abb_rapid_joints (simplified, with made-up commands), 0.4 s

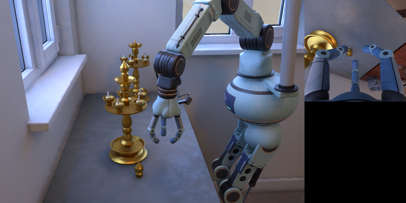R joints -47 52 69 -8 55 -40, 439 459 143, 5 -1 -100, -1 100 -1, 43, tips 0 -29 146, 25 15 146, -26 15 146. Torso joints 308. Base. Camera 525 1345 648, -5 -92 -39, -100 5 -1
MoveAbsJ [-46.6,51.9,68.5,-7.8,54.5,-39.8], v10, fine, tool0;
g_MoveTo 42.8;
Set_thumb [0.0,-29.4,146.5];
Set_index [25.2,14.7,146.0];
Set_middle [-25.7,14.9,146.4];
Set_torso [307.8];
Set_base [0.0,0.0,0.0];

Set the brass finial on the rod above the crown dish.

MoveAbsJ [-42.9,67.0,43.9,-6.8,62.7,-54.5], v300, fine, tool0;
Set_thumb [0.0,-29.5,146.5];
Set_index [25.3,14.7,146.0];
Set_middle [-25.8,14.9,146.3];
